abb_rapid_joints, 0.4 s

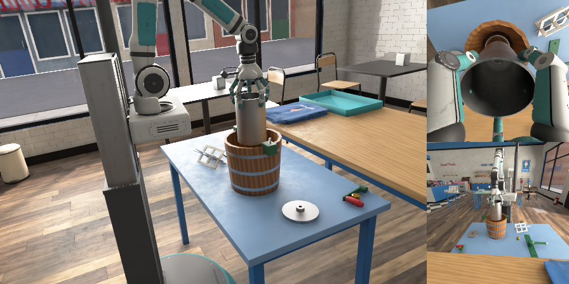R joints -5 0 131 0 49 -31, 429 35 1094, 0 0 -100, 81 58 0, 111, tips 0 -65 147, 62 -19 146, 37 51 147, -37 51 147, -61 -19 146. Torso joints 764. Base. Camera 38 -1109 1412, 18 91 -37, 97 -23 -10
MoveAbsJ [-5.1,0.1,131.2,0.2,48.5,-30.8], vmax, fine, tool0;
g_MoveTo 111.2;
Set_thumb [0.0,-64.7,146.6];
Set_index [61.8,-19.5,146.4];
Set_middle [37.2,51.2,146.6];
Set_ring [-36.7,51.1,146.5];
Set_little [-60.7,-19.2,146.4];
Set_torso [763.8];
Set_base [0.0,0.0,0.0];

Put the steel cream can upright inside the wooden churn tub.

MoveAbsJ [-5.1,6.2,133.2,0.3,40.6,-30.9], vmax, fine, tool0;
g_MoveTo 96.6;
Set_thumb [0.0,-36.0,142.6];
Set_index [17.2,-4.2,134.9];
Set_middle [10.1,14.1,135.6];
Set_ring [-9.5,14.4,135.0];
Set_little [-18.1,-4.1,135.4];
